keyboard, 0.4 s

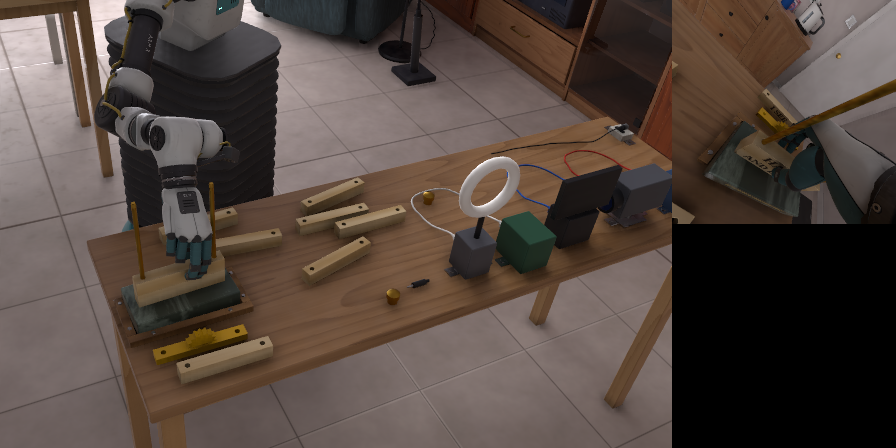R -187 882 937, -13 98 -14, 46 -7 -88, 30, tips 13 26 125, 22 71 126, 3 72 125, -10 40 66, -22 39 60. Base. Camera 968, 5 63 77, 100 -8 0

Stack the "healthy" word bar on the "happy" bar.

> r5 s1 z7 thumb 1 4 0 index 1 -4 0 middle 2 -6 0
